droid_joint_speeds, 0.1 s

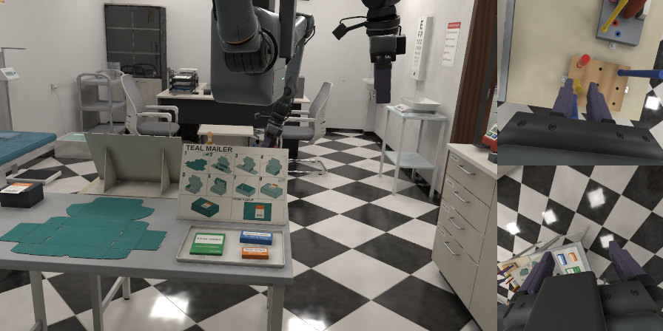R joints 5 125 14 124 -66 42 140, 374 -359 581, 12 19 -97, 2 -98 -19, 94. L joints -19 113 -78 116 -12 0 105, -57 564 190, -35 -6 -94, -18 98 0, 26. Torso joints 623. Base. Camera 306 -1358 681, -21 94 -28, 97 23 4

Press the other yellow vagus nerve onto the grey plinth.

[0.00, 0.00, 0.00, 0.00, 0.00, 0.00, 0.00, 0.00, 0.00, 0.00, 0.00, 0.00, 0.00, 0.00, 0.00, 0.73, 0.000, 0.000, 0.000, 0.00]
